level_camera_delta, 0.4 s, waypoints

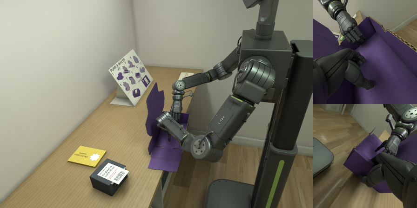R 81 804 1105, 0 100 0, -24 0 -97, 12, tips 13 30 101, 14 54 104, 3 55 104, -10 56 101, -24 58 92. L 18 815 977, 0 100 1, -8 1 -100, 60, tips 12 -3 104, 18 -76 105, 3 -76 105, -10 -76 102, -23 -77 91. Base. Camera 1629, -4 53 85, 100 7 0

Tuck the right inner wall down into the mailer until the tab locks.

R502439517498500501513t499490503i504504501m500503501r500503501l500502500 L501507499499500500506t499502500i500500500m501492501r500500500l500500500 B500500500
